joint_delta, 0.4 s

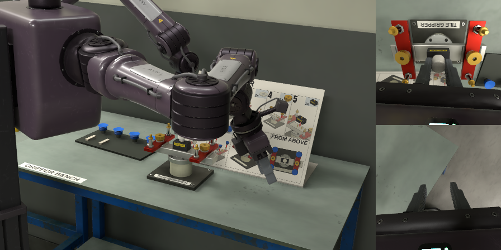R joints 100 95 -99 133 -81 -23 -26, 393 -404 183, 37 -20 -91, -49 -87 0, 43. L joints 125 -2 -136 97 -39 30 -153, 463 -7 148, 0 0 -100, -32 95 0, 24. Torso joints 764. Base. Camera -486 -1145 714, 61 71 -35, 77 -64 3

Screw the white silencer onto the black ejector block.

R500501500500500500499500 L498500501498497501507515 B500500500
